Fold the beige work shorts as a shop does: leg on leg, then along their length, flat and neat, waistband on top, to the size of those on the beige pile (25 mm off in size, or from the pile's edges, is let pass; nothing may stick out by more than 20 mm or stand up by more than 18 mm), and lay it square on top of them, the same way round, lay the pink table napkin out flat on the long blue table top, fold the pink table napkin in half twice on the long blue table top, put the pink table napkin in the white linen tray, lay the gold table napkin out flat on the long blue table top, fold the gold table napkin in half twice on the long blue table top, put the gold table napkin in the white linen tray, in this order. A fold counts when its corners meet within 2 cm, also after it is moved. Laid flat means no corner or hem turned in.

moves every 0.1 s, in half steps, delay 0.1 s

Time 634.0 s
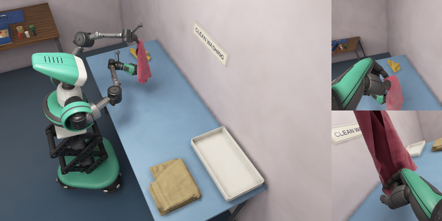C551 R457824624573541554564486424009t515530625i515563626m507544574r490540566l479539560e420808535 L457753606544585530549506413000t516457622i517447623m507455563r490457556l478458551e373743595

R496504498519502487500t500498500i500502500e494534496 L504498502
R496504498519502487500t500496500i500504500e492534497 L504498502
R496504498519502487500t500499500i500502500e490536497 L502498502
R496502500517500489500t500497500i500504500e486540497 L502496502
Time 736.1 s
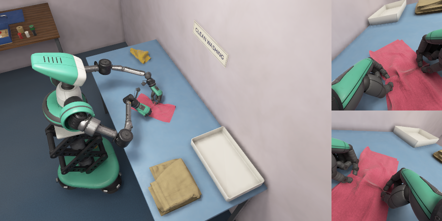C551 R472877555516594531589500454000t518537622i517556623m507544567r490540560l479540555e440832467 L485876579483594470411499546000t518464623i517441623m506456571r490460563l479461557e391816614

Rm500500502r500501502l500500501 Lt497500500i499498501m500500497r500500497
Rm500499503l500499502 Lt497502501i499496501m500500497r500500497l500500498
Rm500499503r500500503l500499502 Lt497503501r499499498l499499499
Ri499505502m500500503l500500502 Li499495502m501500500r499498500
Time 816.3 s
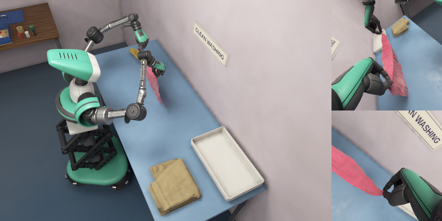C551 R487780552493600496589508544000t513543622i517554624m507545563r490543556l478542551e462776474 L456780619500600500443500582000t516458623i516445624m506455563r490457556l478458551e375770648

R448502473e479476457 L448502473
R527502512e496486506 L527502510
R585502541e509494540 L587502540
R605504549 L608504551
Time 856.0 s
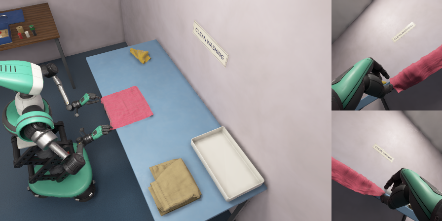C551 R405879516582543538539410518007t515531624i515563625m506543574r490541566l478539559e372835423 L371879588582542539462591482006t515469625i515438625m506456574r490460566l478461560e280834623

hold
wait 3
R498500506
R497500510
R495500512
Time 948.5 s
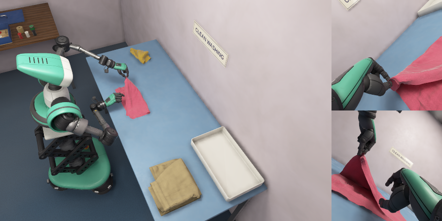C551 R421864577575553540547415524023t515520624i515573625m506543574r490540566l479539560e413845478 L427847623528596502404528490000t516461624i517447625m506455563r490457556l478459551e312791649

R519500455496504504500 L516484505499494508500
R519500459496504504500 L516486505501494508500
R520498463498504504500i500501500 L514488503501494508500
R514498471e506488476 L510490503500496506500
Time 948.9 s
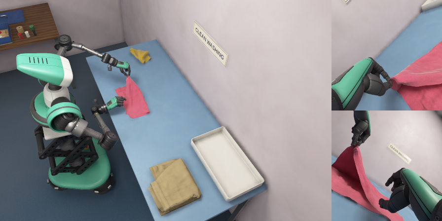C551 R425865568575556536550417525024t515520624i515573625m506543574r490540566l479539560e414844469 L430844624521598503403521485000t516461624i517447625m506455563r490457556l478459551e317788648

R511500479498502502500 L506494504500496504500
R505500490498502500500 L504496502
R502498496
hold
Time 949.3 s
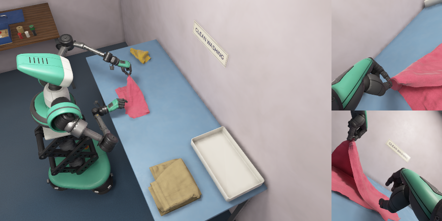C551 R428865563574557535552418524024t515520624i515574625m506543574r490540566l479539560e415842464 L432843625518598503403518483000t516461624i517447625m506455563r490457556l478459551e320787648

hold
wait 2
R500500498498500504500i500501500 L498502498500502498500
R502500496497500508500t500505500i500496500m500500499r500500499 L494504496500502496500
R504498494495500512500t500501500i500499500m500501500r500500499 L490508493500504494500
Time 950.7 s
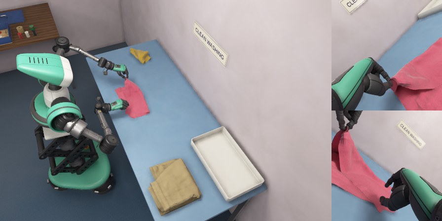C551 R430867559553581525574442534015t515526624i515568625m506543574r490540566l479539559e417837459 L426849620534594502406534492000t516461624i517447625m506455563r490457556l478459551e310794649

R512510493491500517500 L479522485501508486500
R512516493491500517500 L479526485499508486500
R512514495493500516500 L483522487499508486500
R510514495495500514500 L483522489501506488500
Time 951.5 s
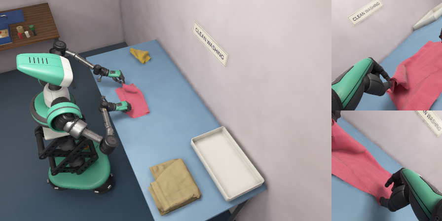C551 R434873557535592517584461539017t515524624i515570625m506543574r490540566l478539559e417834456 L420857615549587499413549500000t516461624i517447625m506455563r490457556l478459551e301802649

R500500500
L500498500
hold
hold
hold
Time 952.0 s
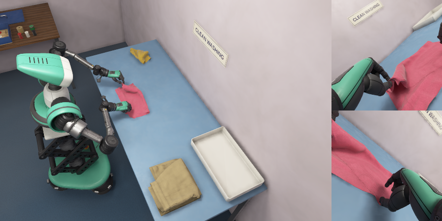C551 R434873557534593516584463539017t515524624i515570625m506543574r490540566l478539559e417834456 L419858614550587499413550500000t516461624i517447625m506455563r490457556l478459551e300802649

R500502500
hold
R500504500
hold
R498502500
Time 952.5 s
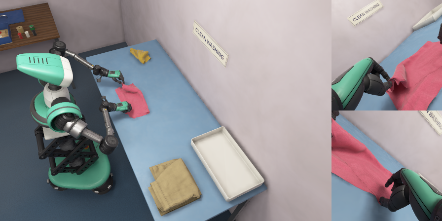C551 R434874557534593516584463539017t515524624i515570625m506543574r490540566l478539559e417834456 L419858614550587499413550500000t516461624i517447625m506455563r490457556l478459551e300802649

R500502500
R500502500
R500502500
hold
hold
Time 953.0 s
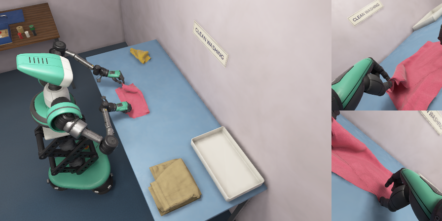C551 R434874557534593516584463539017t515525624i515570625m506543574r490540566l478539559e417835456 L419858614550587499413550500000t516461624i517447625m506455563r490457556l478459551e300802649

R500500498
R504502494t500499501
R505502488
R507502486
R509502483
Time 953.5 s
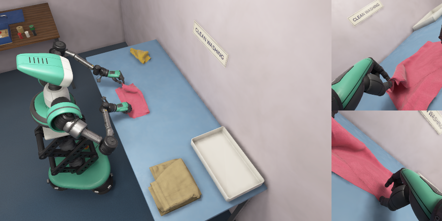C551 R434874555534593516584463539016t515526624i515570625m506543574r490540566l478539559e417834455 L419858614550587499413550500000t516461624i517447625m506455563r490457556l478459551e300802649

R509502483
R509502483t499497500
R509502483t499496500
R509502483
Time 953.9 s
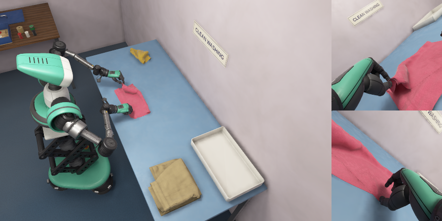C551 R436874552534593516584463539016t516526624i515570625m506543574r490540566l478539559e416833451 L419858614550587499413550500000t516461624i517447625m506455563r490457556l478459551e300802649

R509502483
R509502483t499496501
R509502483
R509502483
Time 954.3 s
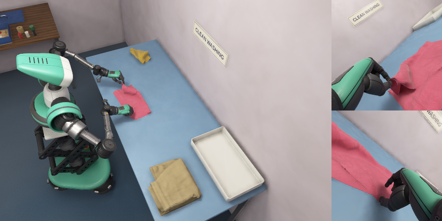C551 R438874549534593516584463539017t516525624i515570625m506543574r490540566l478539559e415831448 L419858614550587499413550500000t516461624i517447625m506455563r490457556l478459551e300802649

R509504483
R509504483t498496500
R509502483
R509502483
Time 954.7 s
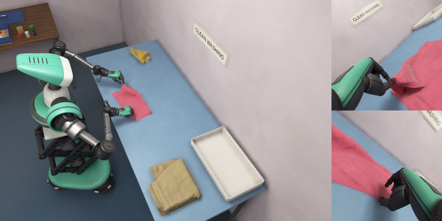C551 R440874546534593516584463539017t516525624i515570625m506543574r490540566l478539559e414830444 L419858614550587499413550500000t516461624i517447625m506455563r490457556l478459551e300802649

R509504483
R507504484
R505502488
Rt498497501
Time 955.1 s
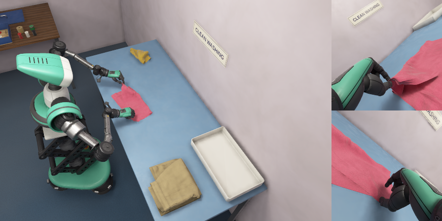C551 R441874543534593516584463539018t515524624i515570625m506543574r490540566l478539559e413828441 L419858614550587499413550500000t516461624i517447625m506455563r490457556l478459551e300802649

hold
hold
L504496500
L506492502500500502500
L510486503500498506500
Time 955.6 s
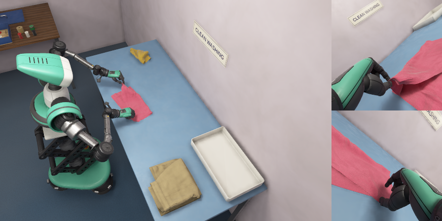C551 R441874542534593516584463539018t515524625i515570625m506543574r490540566l478539559e413828440 L419858614550587499413550500000t516461624i517447625m506455563r490457556l478459551e300802649

L512482503501498508500
Rt498498500 L514478503501500510500
L514474503501500512500
L516472503501500512500
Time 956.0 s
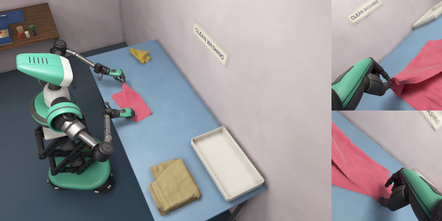C551 R441874542534593516584463539018t515524625i515570625m506543574r490540566l478539559e413828440 L421855615546589500411546500000t516461624i517447625m506455563r490457556l478459551e303800649

L516472503501500510500e520474501
L514476503501500510500e518472501
L512478503501500510500
Rt499497500 L510484501
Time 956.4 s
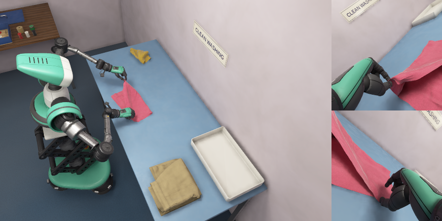C551 R441874542534593516584463539017t514524624i515570625m506543574r490540566l478539559e413828440 L424849616538592500408538500000t516461624i517447625m506455563r490457556l478459551e307795649

Rt500497500 L508486501500500504500
hold
hold
hold
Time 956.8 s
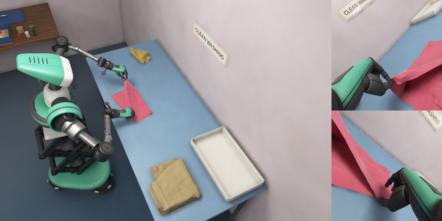C551 R441874542534593516584463539018t514524624i515570625m506543574r490540566l478539559e413828440 L426846616534594500406534500000t516461624i517447625m506455563r490457556l478459551e310792649

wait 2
Rt500498501 L500498502
L500498504
L498498506
L498498506
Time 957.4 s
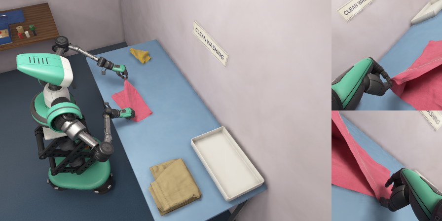C551 R441874542534593516584463539017t514524624i515570625m506543574r490540566l478539559e413828440 L426846617535594500406535500000t516461624i517447625m506455563r490457556l478459551e309792649

Rt501497500
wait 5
Rt500498501
hold
hold
L500498502
L500498504
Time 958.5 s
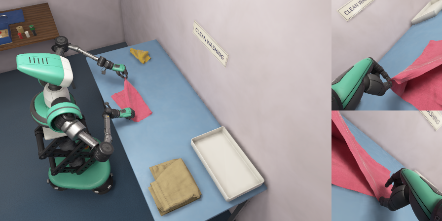C551 R441874542534593516584463539017t515525625i515570625m506543574r490540566l478539559e413828440 L426846617535594500406535500000t516461624i517447625m506455563r490457556l478459551e309792649

L498498506
Rt499497500 L498498506
hold
L500498502
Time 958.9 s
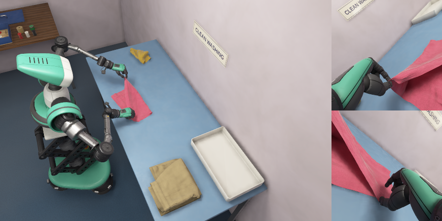C551 R441874542534593516584463539017t515525625i515570625m506543574r490540566l478539559e413828440 L425846618535594500406535500000t516461624i517447625m506455563r490457556l478459551e308792649

hold
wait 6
R500496498 L502498498500498502500
R500488498498498502500t498497501 L504498494
R502476498498494504500 L507496492500496504500
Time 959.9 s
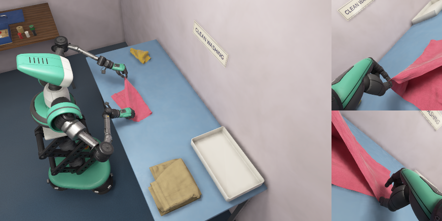C551 R441874542534593516584463539018t515524624i515570625m506543574r490540566l478539559e413828440 L425846618534594501406534500000t516461624i517447625m506455563r490457556l478459551e308792649

R502466500496490506500t500501500 L511496491498494506500
R502464498495486508500t501503499 L518496497499490510500
R502464498495482508500 L522498505499488512500
R504474496495482508500 L531502514497486514500
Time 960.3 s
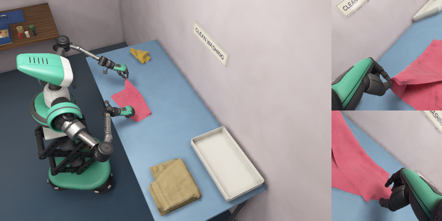C551 R441868542529595515583467546019t514523625i515570625m506543574r490540566l478539559e414824438 L428845617530595501405530495000t516461624i517447625m506455563r490457556l478459551e313790649

R504482496496482506500 L537504522497484516500
R506490496496482506500 L540506525497484516500
R506492496496484506500 L540506525497486514500e551482487
R506492496496486504500 L540508527499486512500e549482485
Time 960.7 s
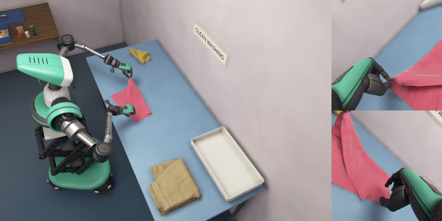C551 R442864541523596516578472556017t515525624i515570625m506543574r490540566l478539559e413819434 L434846621520598502403520486000t516461624i517447625m506455563r490457556l478459551e324787647

R504492496496486504500 L540508527499486512500
R504494496496484504500 L538512528499486514500
R506492496496484506500 L538512530497486514500
R506492496494480506500 L534516530497484514500
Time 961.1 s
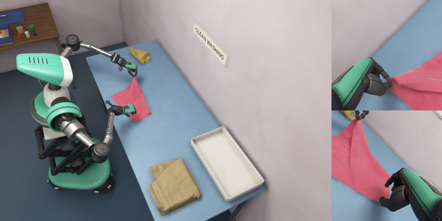C551 R443862540517597515572478566017t515525624i515570625m506543574r490540566l478539559e412815431 L443848627508600502404509475000t516461624i517447625m506455563r490457556l478459551e335785643

R506492496494476504500 L532520530495482512500
R506490494494474504500 L530524528495482512500
R506492494494474504500 L528528528495484512500
R506492496494474504500 L524532527495484512500
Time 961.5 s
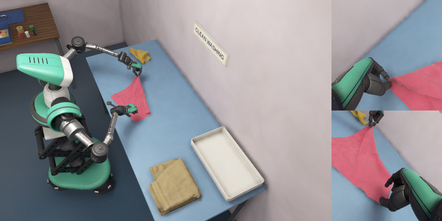C551 R444861539511599513561483578017t515525624i515570625m506543574r490540566l478539559e411812430 L449852633498600498407498463000t516461624i517447625m506455563r490457556l478459551e345786639

R506494496494474504500 L522534525495482512500
R506494496494474504500e504484502 L520532523497484510500
R506496496494474504500 L517530519497486510500
R506498496494472502500 L513528517497490508500
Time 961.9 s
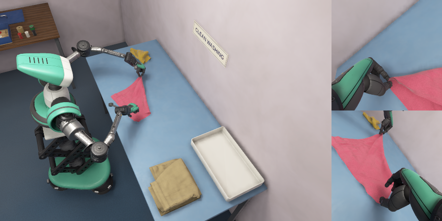C551 R445860538506599510545488588017t515525624i515570625m506543574r490540566l478539559e412810429 L454859638489599494413488453000t516461624i517447625m506455563r490457556l478459551e354791634

R504500496494472502500 L513528515496492504500
R506498496494472500500 L511528515498492504500
R506498496494474500500 L509528513498494504500
R504500496496476502500 L507526510498494504500
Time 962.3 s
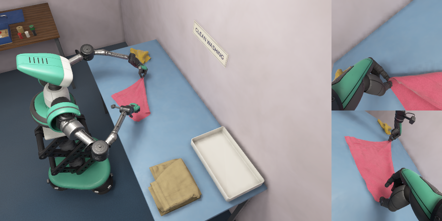C551 R446859537502600507529492595017t515525624i515570625m506543574r490540566l478539559e413809431 L456865641486598490417483448000t516461624i517447625m506455563r490457556l478459551e360796629

R504500496496478502500 L505522508498494502500
R502500498496484500500 L502516506500496502500
R502498500498488500500 L502508504500498500500
R500498500 L502504500500498500500
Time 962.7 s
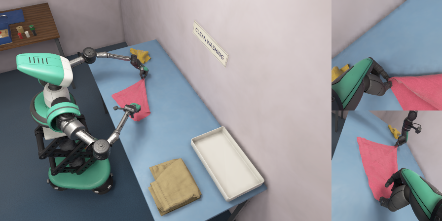C551 R447859536501600504512496599017t515525624i515570625m506543574r490540566l478539559e414809433 L458870643483598488420479444000t516461624i517447625m506455563r490457556l478459551e363800626

R500500498
hold
hold
hold
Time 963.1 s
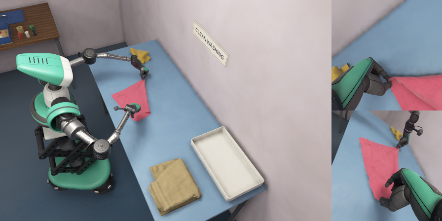C551 R447859536500600504509496599017t515525624i515570625m506543574r490540566l478539559e415809433 L458871643483598488420479444000t516461624i517447625m506455563r490457556l478459551e364800625

L500498502t503469485i506529484
L500498504t502480491i504519491m500501503r500502502l501501503
L502500504t500498499i500501499m500501507r500502506
L502500506498502500500t499503501i499495501l501502507
L504498506500502500500t499510501i498488501r500501504l500501504
